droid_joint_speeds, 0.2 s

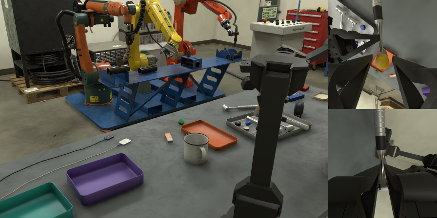R joints 55 25 92 84 56 -35, 236 67 173, -41 85 -33, -37 17 91, 7. L joints 70 -3 100 -15 64 90, 247 102 210, 34 -23 -91, -22 92 -32, 37. Camera -165 997 582, 64 -66 -39, -72 -70 1

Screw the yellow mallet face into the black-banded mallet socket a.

[0.00, 0.00, 0.00, 0.00, 0.00, 0.00, 1.00, 0.00, -0.01, 0.02, -0.04, -0.04, 2.26, 0.45]
